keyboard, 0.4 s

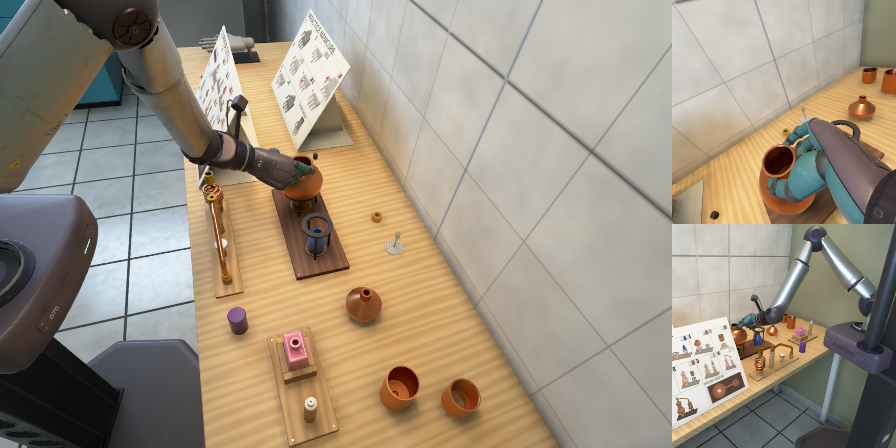R -44 567 676, 42 60 68, 85 1 -53, 31, tips 16 16 125, 15 80 126, 7 45 63, -10 43 56, -22 41 51. Base. Camera 724, 6 75 66, 100 -8 0

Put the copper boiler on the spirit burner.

> a9 r18 s27 z9 thumb -2 -25 3 index -1 24 3 middle 0 -1 2
